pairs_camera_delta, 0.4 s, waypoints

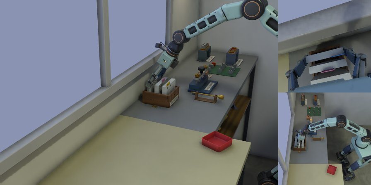R 74 -55 1817, -44 72 54, 43 -35 83, 124. Base. Camera 1551, 0 -92 -39

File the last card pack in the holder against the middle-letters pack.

position x=-3 y=+12 z=+5 rotation rx=-1.4 ry=+0.8 rz=-3.0 grip=-7 | base forward=+0 left=+0 turn_left=+0.0
